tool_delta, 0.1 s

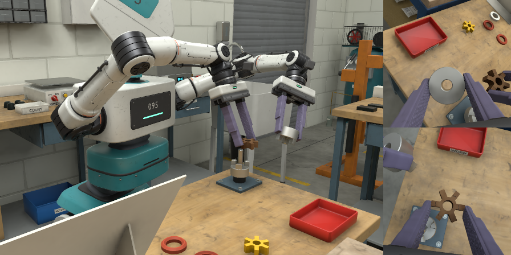R 156 308 1038, 32 91 -27, -66 0 -75, 56. L 287 292 1059, -22 75 -62, -90 -40 -17, 57. Base. Camera 473, 0 25 97, 100 -1 0

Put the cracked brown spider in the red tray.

R534529522502501494496 L500500499500500500489 B500500500
